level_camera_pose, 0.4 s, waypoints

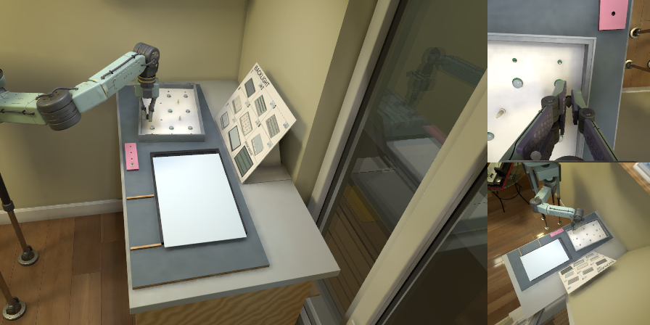R -262 829 1249, -1 100 -1, -97 -1 -22, 7. Base. Camera 913, 8 63 77, 99 -13 0
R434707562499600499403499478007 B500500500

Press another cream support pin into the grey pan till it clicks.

R438709598500600500402500481000
